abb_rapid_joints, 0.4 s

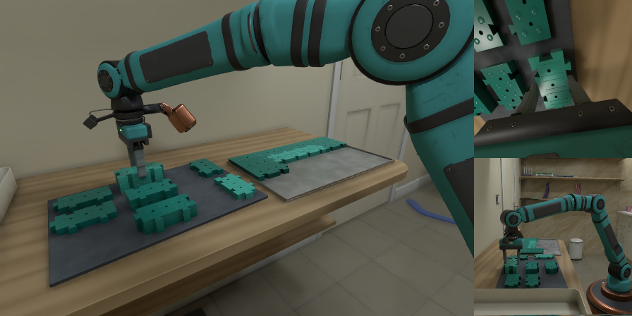R joints -26 27 74 0 79 115, 835 379 56, 0 0 -100, 100 2 0, 55. Camera 177 508 316, 77 -52 -36, -57 -82 -2
MoveAbsJ [-26.1,27.2,74.0,-0.1,78.5,115.2], vmax, fine, tool0;
g_MoveTo 54.7;

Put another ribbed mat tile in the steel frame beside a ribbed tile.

MoveAbsJ [-25.7,26.3,73.3,-0.1,80.2,114.7], vmax, fine, tool0;
g_MoveTo 46.6;
